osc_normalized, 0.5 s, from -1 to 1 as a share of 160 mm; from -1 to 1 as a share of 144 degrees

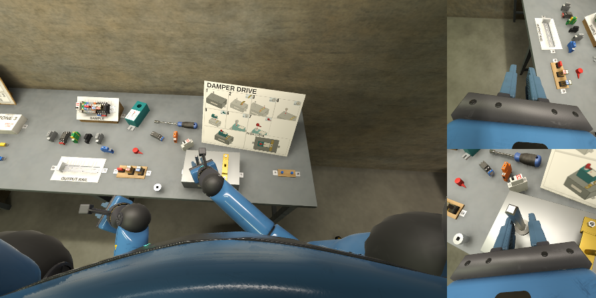R 464 86 102, 67 30 -68, 41 -91 0, 29. L 259 376 205, 26 72 -64, 94 -34 0, 22. Base. Camera 95 -3 881, 49 -2 -87, -4 -100 0

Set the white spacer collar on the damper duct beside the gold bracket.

[0.001, -0.002, 0.002, 0.000, 0.000, -0.002, 0.09, 0.000, 0.000, 0.000, 0.000, 0.000, 0.000, 0.54, 0.000, 0.000, 0.000]
